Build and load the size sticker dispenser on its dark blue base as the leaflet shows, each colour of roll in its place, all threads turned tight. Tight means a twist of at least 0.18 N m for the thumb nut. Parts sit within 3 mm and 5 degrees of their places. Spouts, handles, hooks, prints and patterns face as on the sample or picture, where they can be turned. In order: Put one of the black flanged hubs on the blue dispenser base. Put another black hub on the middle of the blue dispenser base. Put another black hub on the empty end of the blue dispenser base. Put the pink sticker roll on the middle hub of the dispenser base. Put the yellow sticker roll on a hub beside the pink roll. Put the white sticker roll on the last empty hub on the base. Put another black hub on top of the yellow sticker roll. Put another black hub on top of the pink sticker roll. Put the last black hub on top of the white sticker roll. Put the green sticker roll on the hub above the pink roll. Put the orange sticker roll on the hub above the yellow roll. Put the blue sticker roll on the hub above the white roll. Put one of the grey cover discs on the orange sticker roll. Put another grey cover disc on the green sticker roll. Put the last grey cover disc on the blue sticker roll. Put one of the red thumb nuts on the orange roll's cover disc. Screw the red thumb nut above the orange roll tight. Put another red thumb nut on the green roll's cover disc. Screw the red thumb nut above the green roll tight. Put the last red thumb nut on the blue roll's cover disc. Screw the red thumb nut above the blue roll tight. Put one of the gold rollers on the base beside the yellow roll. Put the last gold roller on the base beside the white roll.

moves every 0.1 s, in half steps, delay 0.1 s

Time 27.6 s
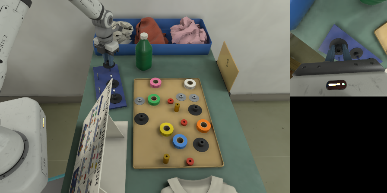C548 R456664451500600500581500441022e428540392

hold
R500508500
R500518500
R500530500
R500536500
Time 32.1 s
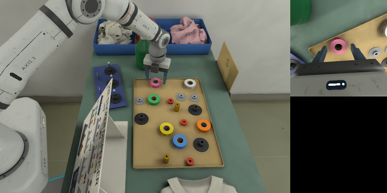C548 R513673430501600500595500469073e459556381

R500516500
hold
hold
hold
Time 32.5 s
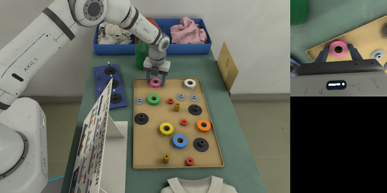C548 R513676430500600500595500469062e460558382

R500500500502500501486
hold
R500500500
hold
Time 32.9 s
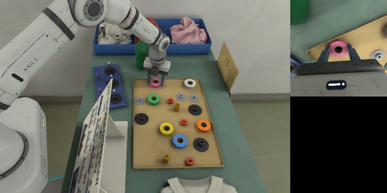C548 R513676430500600501595500469053e460558381

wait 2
R500488500
R496472500
R473450498
R445438498500502500500
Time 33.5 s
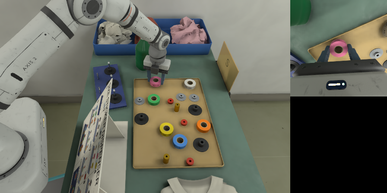C548 R513674430500600501595500469053e460557381

R419436497498504499500
R401444496498506499500
R392454495500506500500
R387460495
